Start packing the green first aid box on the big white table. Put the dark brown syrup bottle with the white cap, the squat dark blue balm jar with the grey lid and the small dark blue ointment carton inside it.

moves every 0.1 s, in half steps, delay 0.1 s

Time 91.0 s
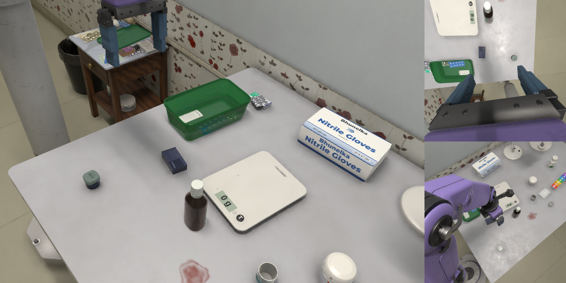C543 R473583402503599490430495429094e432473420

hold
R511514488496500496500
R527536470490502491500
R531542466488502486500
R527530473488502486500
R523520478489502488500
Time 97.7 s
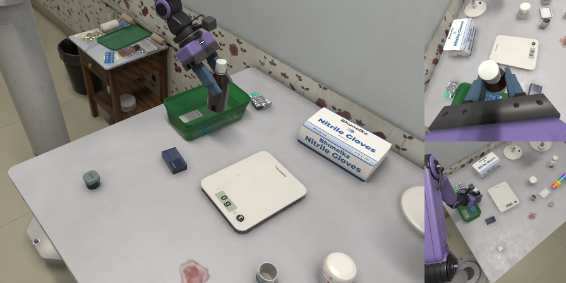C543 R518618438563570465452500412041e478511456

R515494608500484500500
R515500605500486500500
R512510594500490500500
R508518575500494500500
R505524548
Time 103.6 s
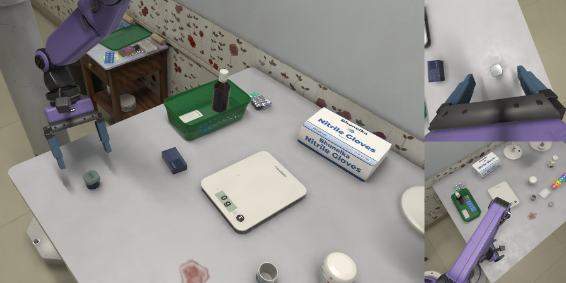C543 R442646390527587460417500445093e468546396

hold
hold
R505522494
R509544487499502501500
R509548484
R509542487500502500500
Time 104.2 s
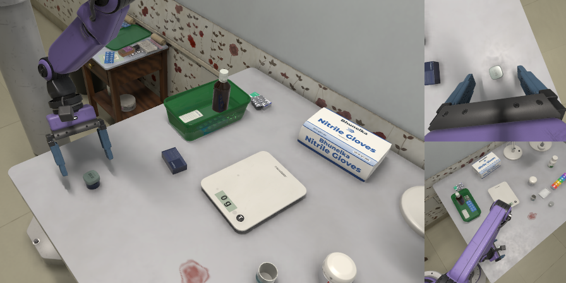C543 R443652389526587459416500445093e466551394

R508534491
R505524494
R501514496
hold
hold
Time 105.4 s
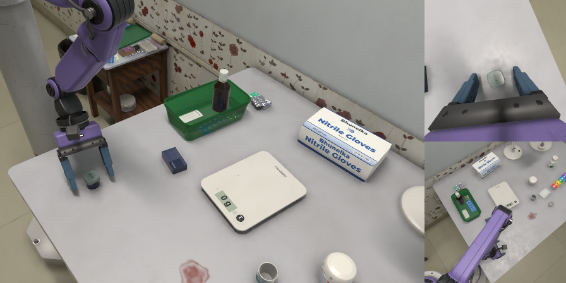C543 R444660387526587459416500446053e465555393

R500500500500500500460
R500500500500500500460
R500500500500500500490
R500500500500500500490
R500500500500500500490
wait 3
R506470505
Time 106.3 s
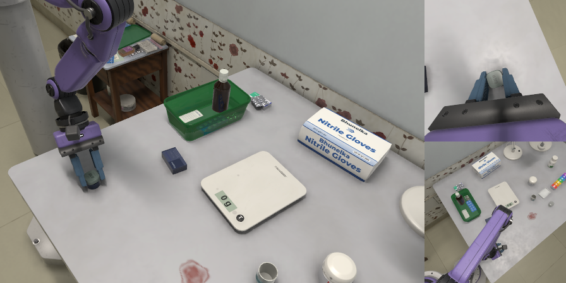C543 R444660387526587459416500446032e465555393

R515442516501500501500e528448517
R533434538501498501500e551440548
R550438558501498501500e564434596
R560446571503498503500e561430623
R565452575504496501500e545424632
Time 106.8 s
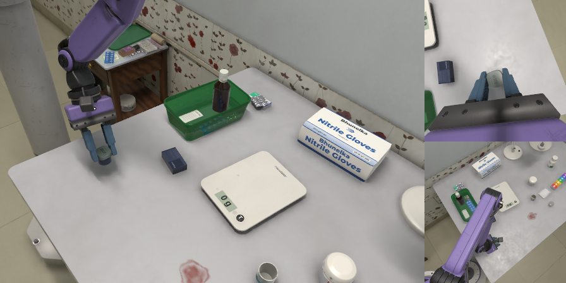C543 R455643398525589461417500445032e478538412

R565458577504496501500e521422632
R565462577504498504500e499420623
R566468579504498504500e484422607
R568470580504496501500e485434589
R569472581504496501500e491446575
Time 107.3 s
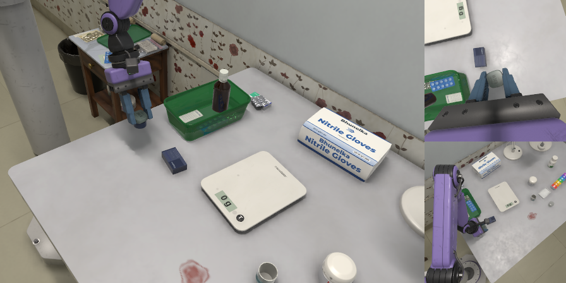C543 R473633420525591465418500442032e479517443

R568476580504496504500
R569480581
R569484581504498501500
R569490581504496501500
R569498579503496503500
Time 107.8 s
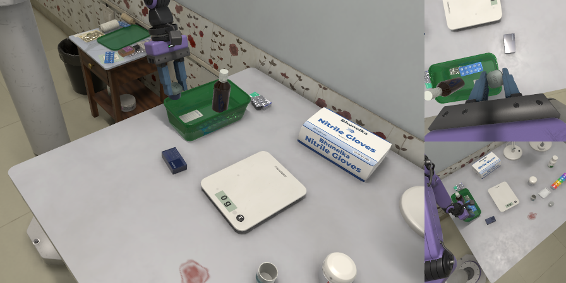C543 R492628443523592469420500440032e479508460

R562508572503498503500
R551518560
R533526538
R518528519
R506516505
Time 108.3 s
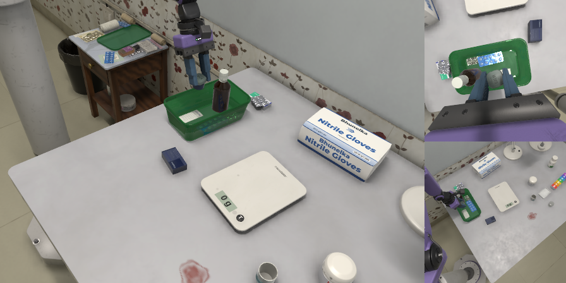C543 R504633456522593471421500439032e483513470

R501504501
hold
hold
R499534499
R499568499
R500578500
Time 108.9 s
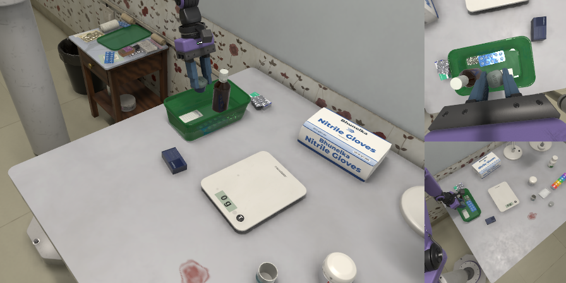C543 R504639457522593471421500439032e485521471

R500574500
R500560500
R499544501
R499532501
R500522500
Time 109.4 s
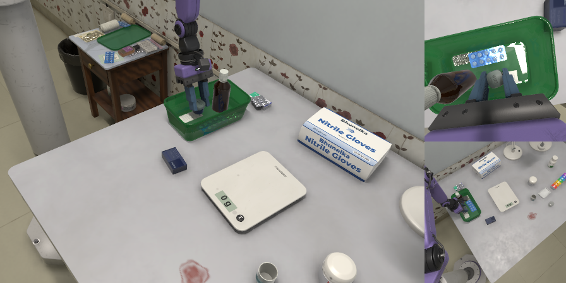C543 R504655457522593471420500439032e487535472

R500512500
hold
hold
R500498500
hold
hold
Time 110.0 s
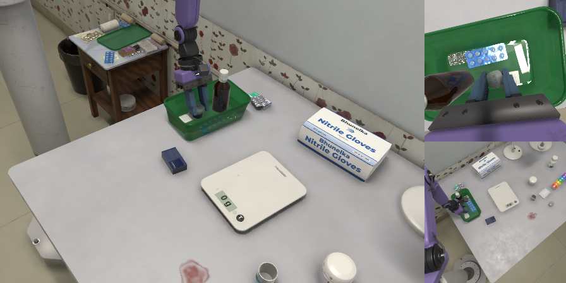C543 R504658457522593471421500439032e487538472

hold
R500500500500500500514
R500500500500500500510
hold
hold
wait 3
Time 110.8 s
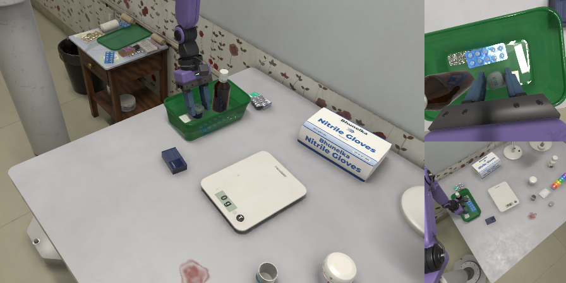C543 R504658457522593471421500439042e487538472

hold
R500466497
R495430490
R487416472497500497500
R481418453494498495528
R471434433493498496500
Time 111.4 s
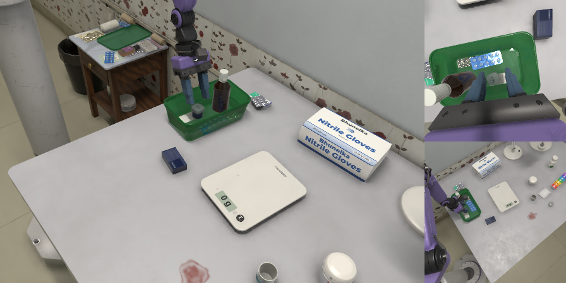C543 R502641451525592469421501439042e484522467

R463452418493500496500
R461474408494500495500
R463494404494498495500
R464512406493498496500
R467526408493500496500
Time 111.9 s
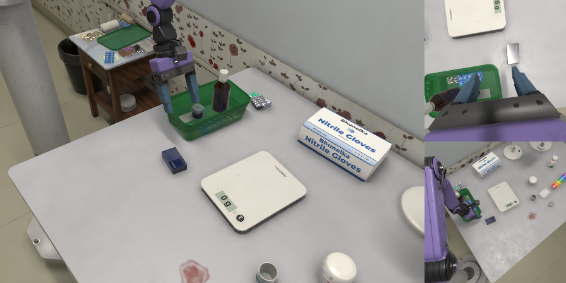C543 R491636426529589464422500438070e481518448

R478540423
R487546443497500497500
R495540463
R500532482
R502518491
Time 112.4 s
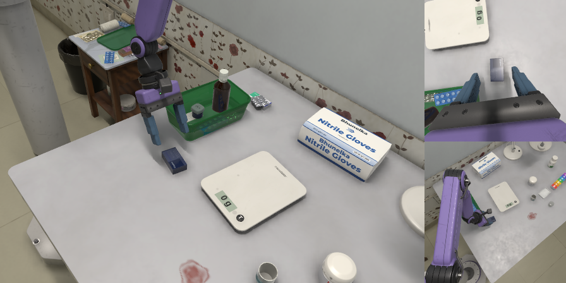C543 R488647412531587462422500438070e482530435

hold
hold
hold
R505524494
R509546487
R508550485
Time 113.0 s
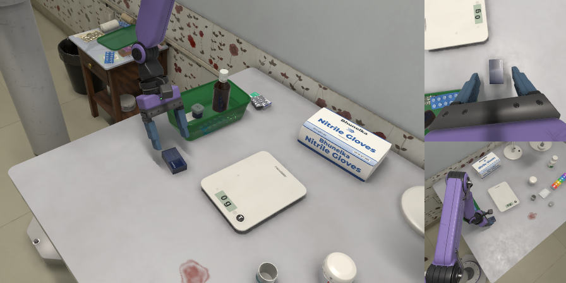C543 R489651411530587462422500438070e483536432

R508544488
R507534490
R505524494
R503514497
hold
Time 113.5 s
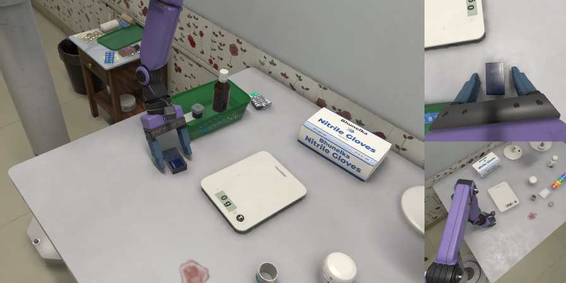C543 R491661408530587462422500438070e483544430

hold
hold
R501500499500500500460
R501502499500500500460
R501502499500500500460
R500500500
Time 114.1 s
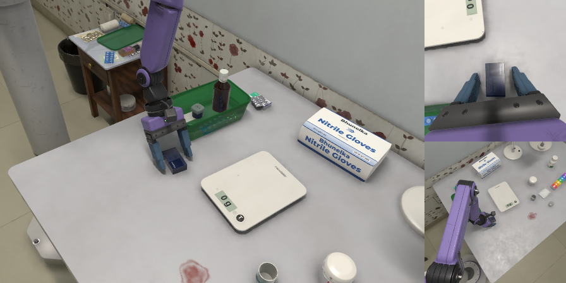C543 R491661408530587462422500438070e483545429

R500500500500500500460
R500500500500500500490
R500500500500500500490
R500500500500500500490
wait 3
R500468503
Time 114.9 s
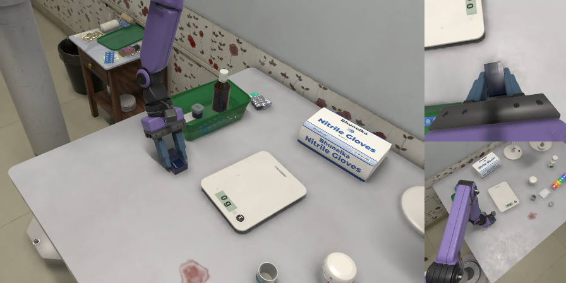C543 R491661408530587462422500438038e483545429

R502436507501500501500
R505418518504500504500
R509410535506502505500
R514414553506502505500
R518426570506500505500
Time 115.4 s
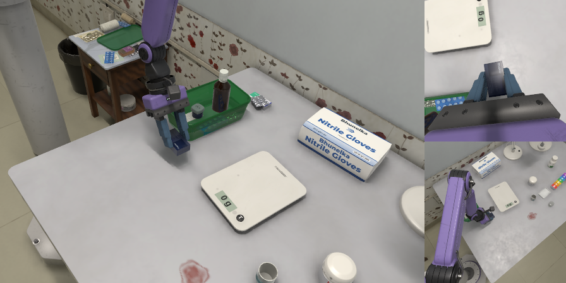C543 R493642414528589465421500438038e481521435

R523444585506500505500
R527460592506502505500
R524482587504502504500
R521502575503500503500
R515516552
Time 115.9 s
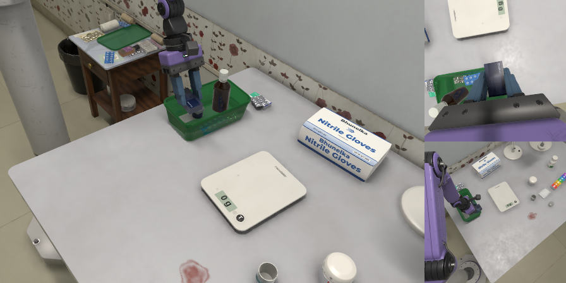C543 R499631436524592469421500439038e481511455

R510522528501500501500
R505514510
R500504503
hold
hold
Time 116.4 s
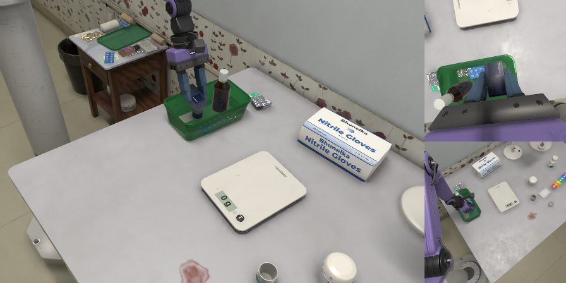C543 R501634442523592470421500439038e483514458

R501534499
R500568500
R499578499
R500574500
R500560500
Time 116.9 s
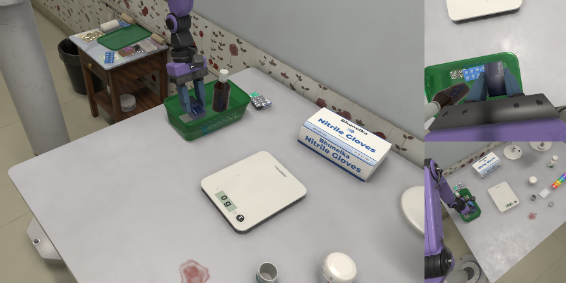C543 R501648442523592469421500439038e486530459

R499544501
R499532501
R500522500
R501510501
R500502500
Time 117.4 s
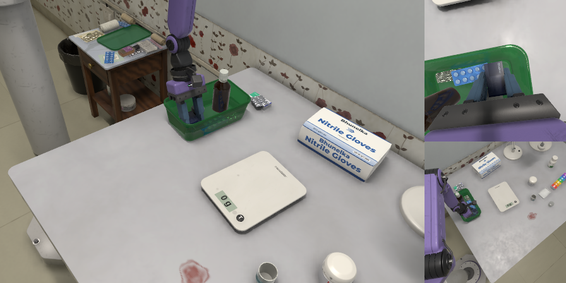C543 R501658442523592470421500439038e487538459

R500500500
hold
R500500500500500500515
R500500500500500500511
hold
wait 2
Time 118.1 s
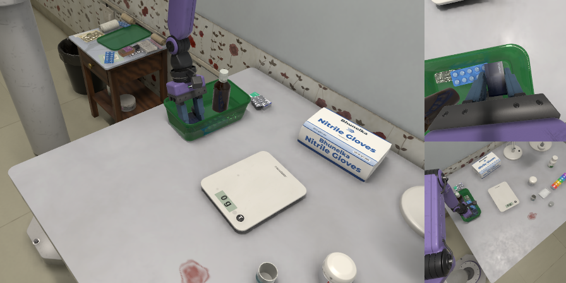C543 R501659442523592470421500439049e487538459

hold
R500494500
R500466500
R500436500
R503414500
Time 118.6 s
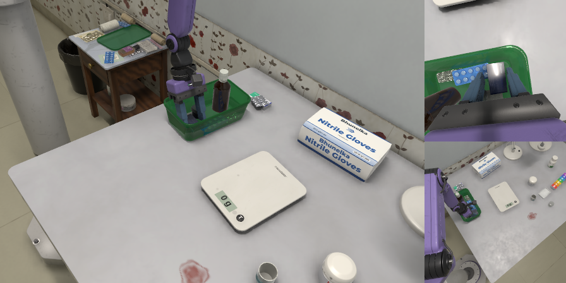C543 R501653442523592470421500439049e486531459

R500404500500500500540
R483404501500500500540
R465408503500500500540
R446418506499500501537
R434430505
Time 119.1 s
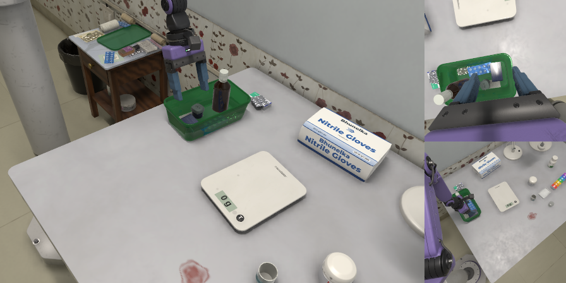C543 R496627443524592470421501439094e477505459

R437442505e461442513
R451454504e469454510
R472474501
hold
hold
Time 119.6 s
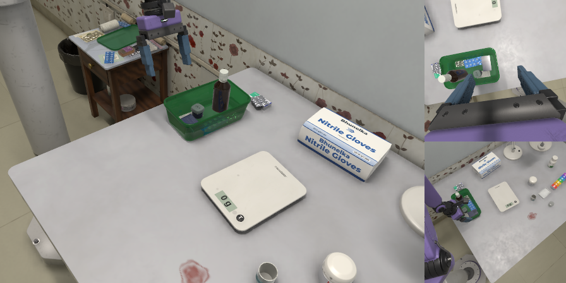C543 R483615444523592470421500439094e470495461

hold
hold
hold
hold
hold
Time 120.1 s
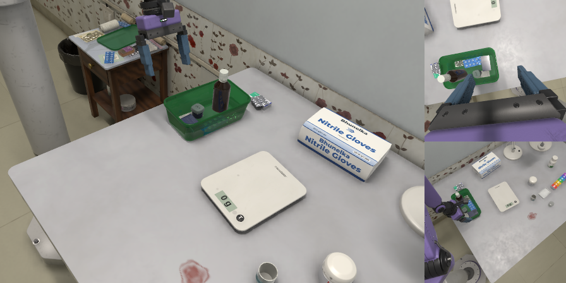C543 R483615443523592470421500439094e470495461

hold
hold
hold
hold
hold
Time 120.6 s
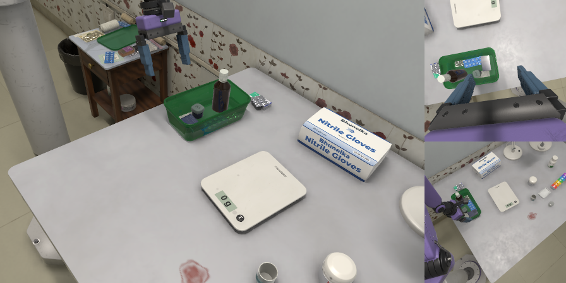C543 R483615444523592470421500439094e470495461

done
